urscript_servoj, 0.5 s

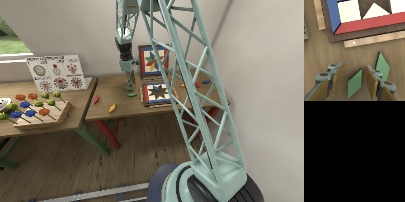R joints -20 41 95 -3 45 -49, 801 273 75, 1 -4 -100, -95 31 -2, 51. Torso joints 25. Base. Camera 58 200 652, 66 -9 -75, -13 -99 0
servoj([-0.3574, 0.7085, 1.6576, -0.0603, 0.7799, -0.8592])
rq_move(180)
set_torso([0.025])
set_base([0.000, 0.000, 0.0000])

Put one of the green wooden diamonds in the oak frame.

servoj([-0.3847, 0.7502, 1.6098, -0.0083, 0.7812, -0.9628])
